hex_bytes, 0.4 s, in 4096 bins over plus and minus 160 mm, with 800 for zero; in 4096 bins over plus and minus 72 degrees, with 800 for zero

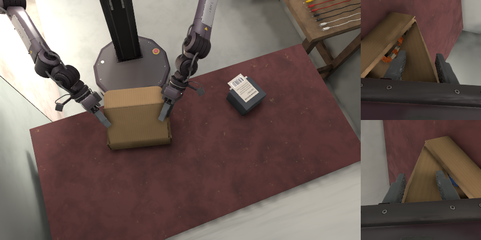R -246 1013 361, 53 65 -55, -45 76 47, 52. L -24 1011 390, -36 64 -67, -31 -76 -57, 50. Base. Camera 1975, 3 94 35, 100 -3 0

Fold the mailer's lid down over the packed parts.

7E18C28347D07F57F19177EC7368318247F2811931800800800
